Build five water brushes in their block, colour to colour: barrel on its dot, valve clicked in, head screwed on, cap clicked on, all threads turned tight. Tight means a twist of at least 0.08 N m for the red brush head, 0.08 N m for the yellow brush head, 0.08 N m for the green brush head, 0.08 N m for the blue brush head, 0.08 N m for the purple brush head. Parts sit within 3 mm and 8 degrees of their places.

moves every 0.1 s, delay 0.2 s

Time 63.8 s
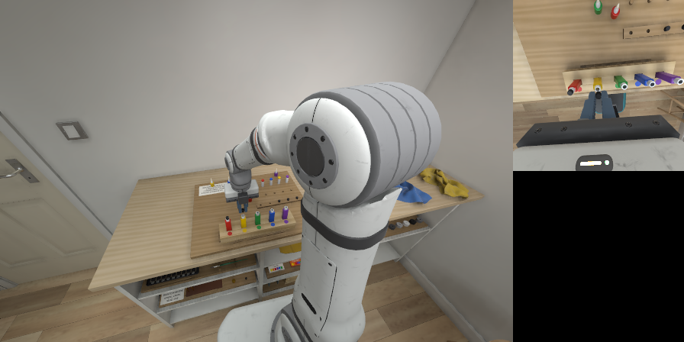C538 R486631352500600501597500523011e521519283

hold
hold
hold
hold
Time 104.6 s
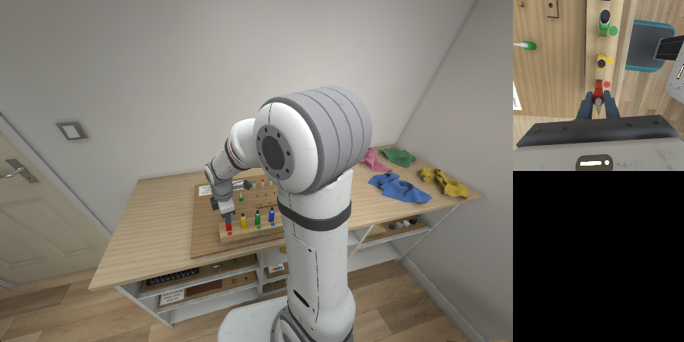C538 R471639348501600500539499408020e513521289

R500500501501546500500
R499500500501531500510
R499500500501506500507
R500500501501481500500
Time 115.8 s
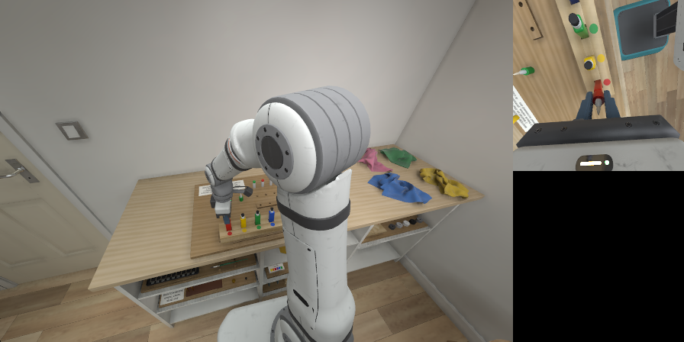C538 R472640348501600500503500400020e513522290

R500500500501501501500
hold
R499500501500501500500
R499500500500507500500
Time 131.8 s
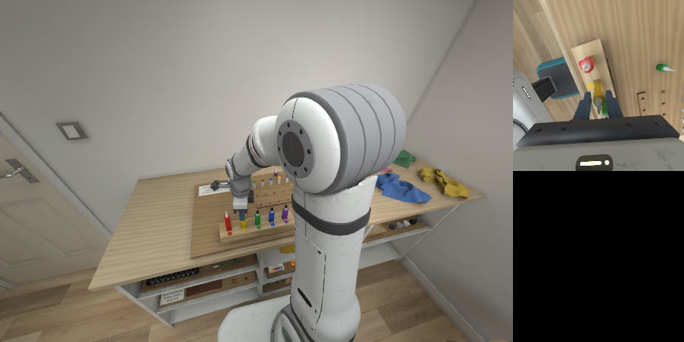C538 R486638352500600500487500599027e519520288

R500500499500442500500
R500500499500442500500
R500500500500444500500
R500499500500454500500
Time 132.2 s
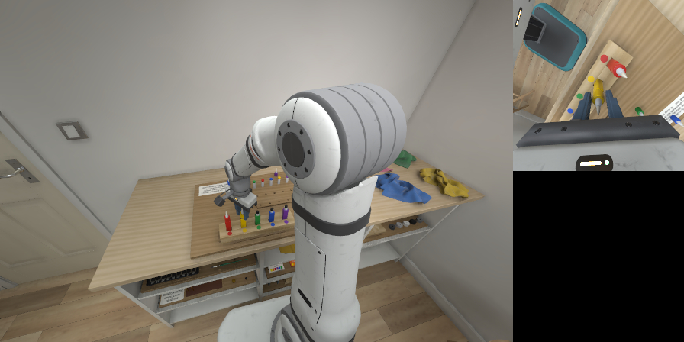C538 R486638352500600500415500553027e519520288

R500499500500469500473
R500500500500494500500
R500500500500519500500
R500500500500539500500
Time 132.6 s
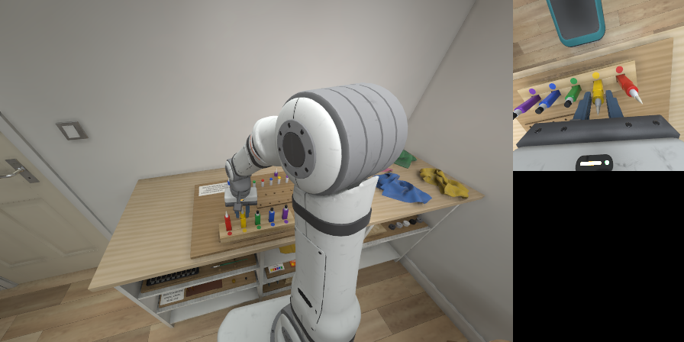C538 R486638352500600500401500488026e519520287

R500500500500552500500
R500500500500558500500
R500500500500559500500
R500500500500558501500
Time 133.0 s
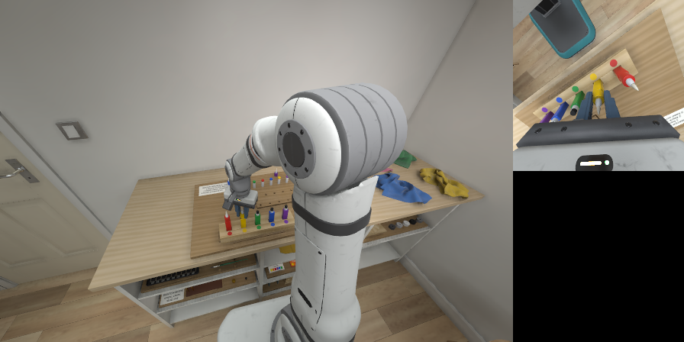C538 R486638352500600500407500538020e519520287

R500500500500558501500
R500500500500558500500
R500500500500559500500
R500500500500559501500
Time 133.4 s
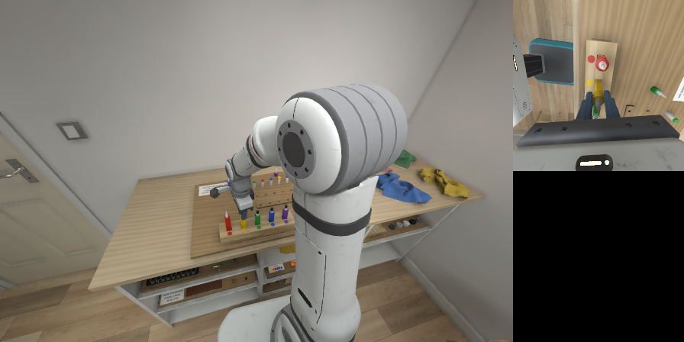C538 R486638352500600500470500595020e519520287

R500500500500558501500
R500500500500558501500
R500500500500558501500
R500500500500559501500
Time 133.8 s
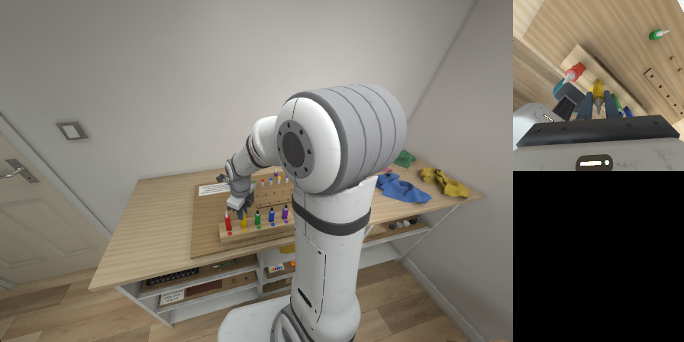C538 R486638352500600500554500584020e519520288

R500500500500559501500
R500500500500558501500
R499500500500558501500
R499500500500559501500
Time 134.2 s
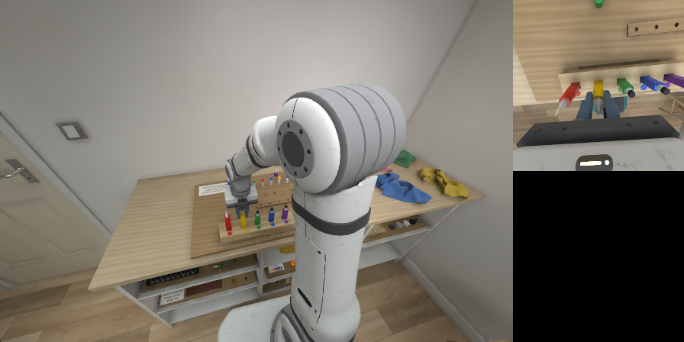C538 R486638352500600500599500512020e519520288

R499500500500559500500
R500500500500558501500
R500501500501558501500
R500500500501558501500
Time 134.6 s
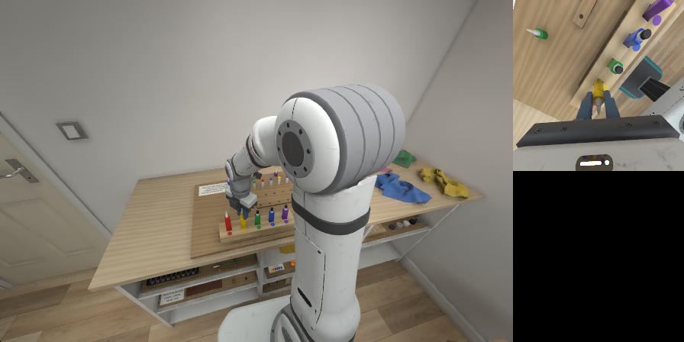C538 R486638352501600499573499431020e519520288

R499500500500558500500
R499500501500559500500
R500500500501557501500
R500500500501546501500
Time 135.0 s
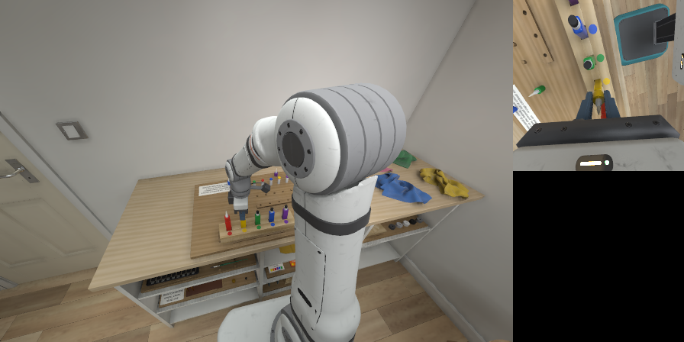C538 R486638352500600500505500400020e519520288

R500500500500531501510
R500500501500506500507
R500500500500481500500
R500500500501460500500
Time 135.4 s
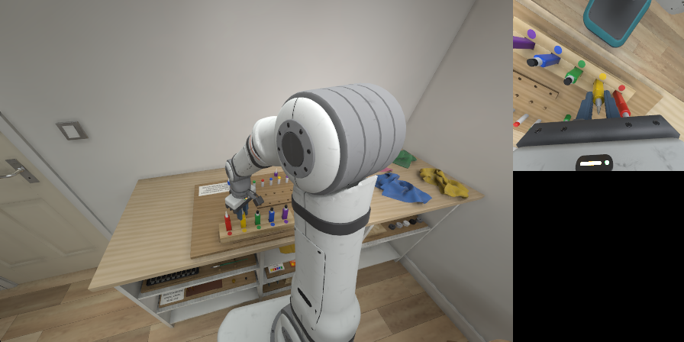C538 R486638352500600500436500423020e519520288

R500500500501447500500
R500500500500441499500
R500500500500440499500
R500500500500441500500
